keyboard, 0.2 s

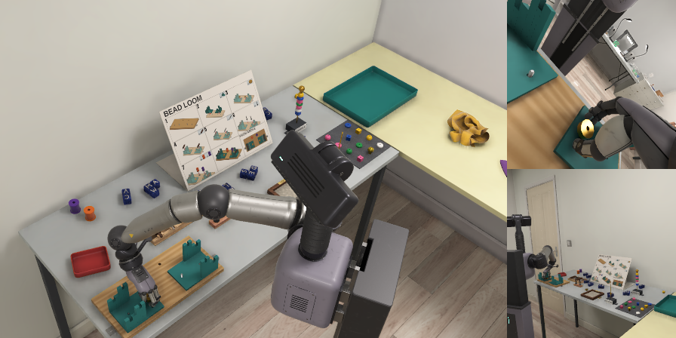R -210 1372 914, 0 100 0, 66 0 -75, 34, tips 13 16 104, 20 63 105, 5 62 105, -8 33 55. Base. Camera 2210, 4 68 73, 100 -7 0

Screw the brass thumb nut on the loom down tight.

> q7 x1
